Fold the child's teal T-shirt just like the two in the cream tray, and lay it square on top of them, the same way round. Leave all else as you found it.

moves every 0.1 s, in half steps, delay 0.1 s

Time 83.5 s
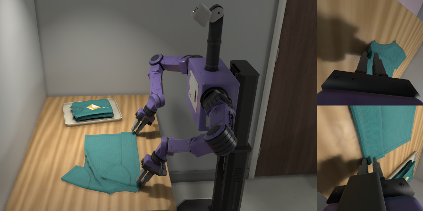C527 R475760687447585494416447491018e506691771 L487760578447585494416447490019e559669526

R516442502505500461500 L519442504505500461500
R508432501504500455500e488454500 L510432501504500455500e467400524
R496426501506500451500e483452492 L496424497504498451500e452390534
R484424498506500451500e478454485 L483422496504498451500
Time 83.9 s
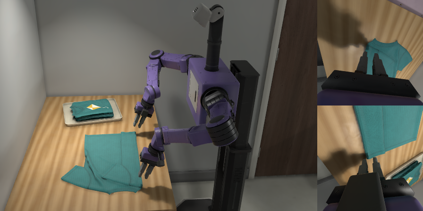C527 R477750687466594497407466489018e505685771 L490751579466594496407466490019e560660527

R475432495504500455500e475460479 L474430499506500455500
R473446493503500461500 L470446502507500463500
R479466495 L476466503505500475500
R490482497500500486500 L486482504502500486500
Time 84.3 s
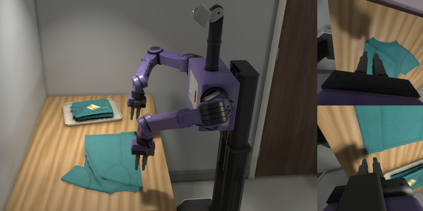C527 R474740686489599499401489489018e501678768 L486740578489599498401489489019e551647533

hold
hold
hold
hold
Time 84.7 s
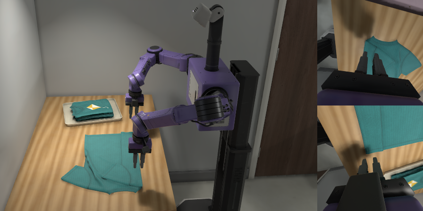C527 R473739686493600499401493489018e500677767 L485739579494600499401493489019e548644535

B505500500
B517500500
R498502500 B532500500
B541500500
